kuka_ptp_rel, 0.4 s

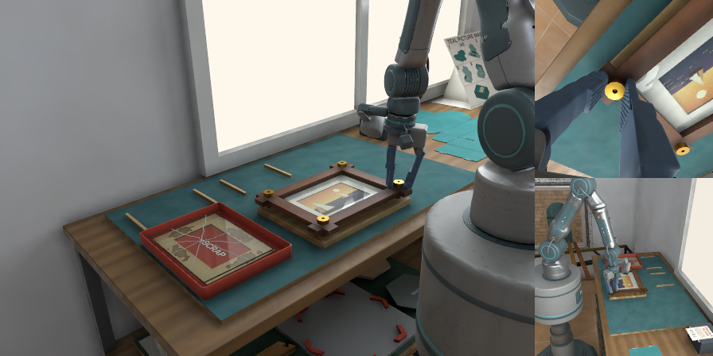R joints 8 24 139 10 15 30, 388 -40 70, 4 4 -100, 74 67 6, 23. Torso joints 227. Base. Camera -416 672 557, 83 -39 -40, -45 -89 -6

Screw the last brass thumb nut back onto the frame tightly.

PTP_REL {A1 -0.36, A2 -0.08, A3 0.24, A4 -10.60, A5 -1.44, A6 57.61}
GRIP(14.3)
